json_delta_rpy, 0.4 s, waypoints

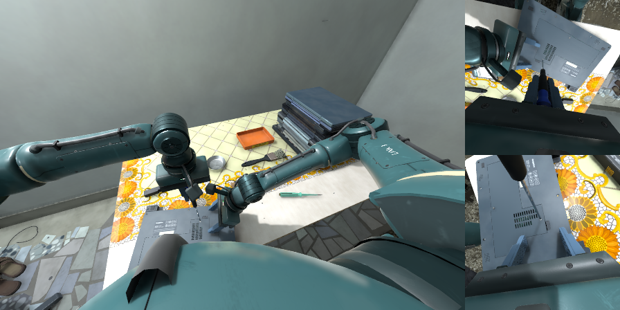R 342 -41 39, 15 56 -82, 97 -25 1, 66. L 358 -1 189, 0 0 -100, 6 100 0, 17. Base. Head -20 45. Camera 105 -28 573, 67 -24 -71, -34 -94 0

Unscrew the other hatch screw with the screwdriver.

{"right": {"position": {"x": 0.2, "y": 0.0, "z": -2.5}, "rotation": {"roll": -0.3, "pitch": -0.2, "yaw": 0.0}}, "left": {"position": {"x": -2.0, "y": 3.7, "z": -3.9}, "rotation": {"roll": -0.2, "pitch": 0.0, "yaw": 56.8}, "grip": 0.00}, "base": {"forward": -0.1, "left": 0.0, "turn_left": 0.0}}
